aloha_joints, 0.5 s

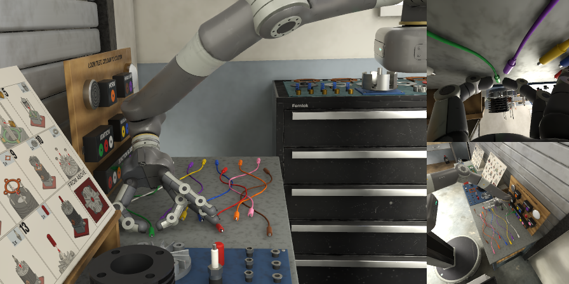R joints -42 94 -54 71 -38 -108 -12, 606 290 10, -24 61 -75, -96 -24 12, 17, tips 0 -21 158, 30 126 156, 0 19 161, -30 125 157. Torso joints 905. Base. Camera 275 1131 411, 22 -94 -24, -97 -22 -3
[-0.736, 1.647, -0.949, 1.233, -0.670, -1.879, -0.218, 0.11, 0.000, -0.021, 0.158, 0.030, 0.126, 0.156, 0.000, 0.019, 0.161, -0.030, 0.125, 0.157, 0.905, 0.000, 0.000, 0.000]

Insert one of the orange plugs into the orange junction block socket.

[-0.737, 1.628, -0.947, 1.245, -0.682, -1.888, -0.198, 0.05, 0.000, -0.018, 0.158, 0.030, 0.125, 0.157, 0.000, 0.015, 0.160, -0.030, 0.125, 0.157, 0.905, 0.000, 0.000, 0.000]
